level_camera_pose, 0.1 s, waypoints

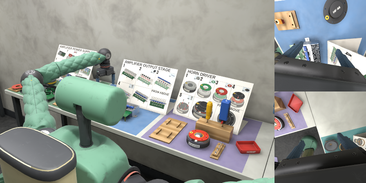R 594 492 902, 0 100 0, 82 0 -57, 110. L -212 698 1703, 0 100 -1, 77 0 64, 110. Camera 828, 0 40 92, 100 0 0
R648623476500600500582500443110 L447675676500600499577500564110

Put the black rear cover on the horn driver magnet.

L434685701500600500580500560110
